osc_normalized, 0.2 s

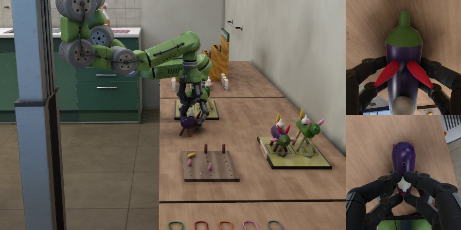R 493 42 133, 1 5 -100, -91 41 1, 2, tips 18 -10 146, 18 9 146, -18 8 146, -18 -9 146. L 507 78 39, -17 -38 -91, 91 -41 0, 39, tips 18 27 146, 18 -28 146, -18 -30 146, -18 29 146. Base. Camera 357 -1936 646, 3 96 -27, 100 -3 0

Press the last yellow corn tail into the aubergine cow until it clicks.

[-0.034, -0.208, 0.061, 0.000, 0.000, 0.000, 0.56, 0.000, -0.037, 0.005, 0.000, 0.043, 0.004, 0.000, 0.046, 0.005, 0.000, -0.047, 0.005, 0.000, 0.000, 0.000, 0.000, 0.000, 0.000, 0.62, 0.000, 0.000, 0.000, 0.000, 0.000, 0.000, 0.000, 0.000, 0.000, 0.000, 0.000, 0.000, 0.000, 0.000, 0.000]
